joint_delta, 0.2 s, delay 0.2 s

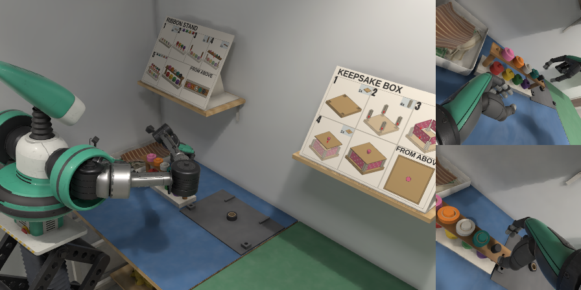R joints 87 39 -84 102 48 -76 71, 570 -92 163, 0 2 -100, 100 -7 0, 56, tips 15 12 125, 23 82 126, 6 82 125, -10 40 66, -22 39 59. L joints 0 13 5 108 74 -63 29, 460 106 90, -6 -97 -24, -96 -1 26, 22, tips 15 -28 124, 21 -66 126, 4 -66 125, -13 -66 122, -27 -68 109. Torso joints 243. Base. Camera -641 -1279 1165, 68 56 -47, 64 -77 1

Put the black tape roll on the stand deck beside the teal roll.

R487640498533527580422499t500501500i500500500m500500500r500500500l500500500 L500500500501499500501501i500500499m500499500l500500500 B500500500
